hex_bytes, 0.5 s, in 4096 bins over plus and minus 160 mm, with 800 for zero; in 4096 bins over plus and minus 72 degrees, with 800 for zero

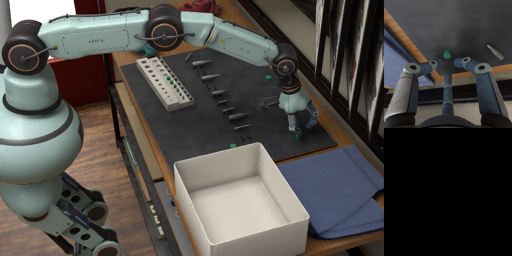R 300 1091 1373, 28 96 1, 46 -14 88, 28, tips 0 -22 147, 20 11 147, -19 11 146. Base. Camera 1151, -2 62 78, 100 3 0

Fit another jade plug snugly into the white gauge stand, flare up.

8417CF916800800800CD9800800800800800800800800800800800800
